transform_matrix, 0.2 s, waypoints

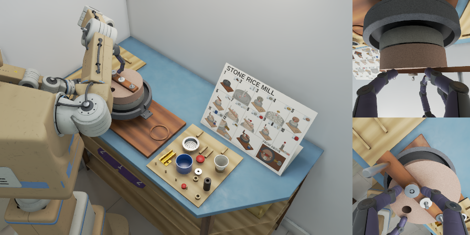R 532 -219 222, 0 -2 -100, 15 -99 2, 35, tips 0 -26 146, 0 25 146. L 456 -196 198, 48 -75 -46, 84 54 0, 51, tips 0 34 147, 0 -33 147. Base. Camera -566 -527 1229, 64 2 -77, 3 -100 0
right matrix: 0.988 0.154 -0.002 0.532 0.154 -0.988 -0.018 -0.219 -0.005 0.018 -1.000 0.222; gripper: 0.035; thumb: 0.000 -0.026 0.146; index: 0.000 0.025 0.146
left matrix: -0.245 0.845 0.476 0.456 0.389 0.535 -0.750 -0.196 -0.888 0.001 -0.460 0.198; gripper: 0.051; thumb: 0.000 0.034 0.147; index: 0.000 -0.033 0.147
base: 0.000 0.000 0.000

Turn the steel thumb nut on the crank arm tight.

right matrix: 0.839 0.544 -0.004 0.531 0.544 -0.839 -0.021 -0.219 -0.015 0.015 -1.000 0.222; gripper: 0.023; thumb: 0.000 -0.021 0.145; index: 0.000 0.019 0.145
left matrix: -0.249 0.844 0.474 0.456 0.392 0.536 -0.748 -0.196 -0.886 0.000 -0.464 0.197; gripper: 0.052; thumb: 0.000 0.034 0.146
